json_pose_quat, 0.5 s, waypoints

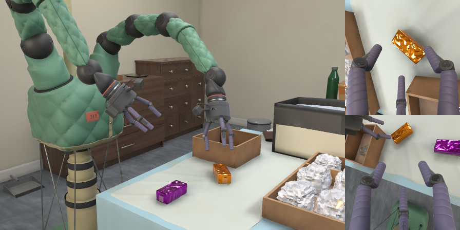R 592 -135 182, 57 48 -66, 65 -76 1, 64. L 759 18 98, 35 -36 -86, -93 -28 -25, 79. Camera 1267 -861 440, -61 76 -23, 78 63 0
{"right": {"position": [0.592, -0.135, 0.182], "rotation": [0.138, -0.856, -0.316, -0.386], "gripper": 0.064}, "left": {"position": [0.759, 0.018, 0.098], "rotation": [0.037, 0.759, -0.597, 0.257], "gripper": 0.079}}

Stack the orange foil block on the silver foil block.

{"right": {"position": [0.592, -0.136, 0.182]}, "left": {"position": [0.782, -0.007, 0.034], "rotation": [0.037, 0.759, -0.598, 0.256]}}
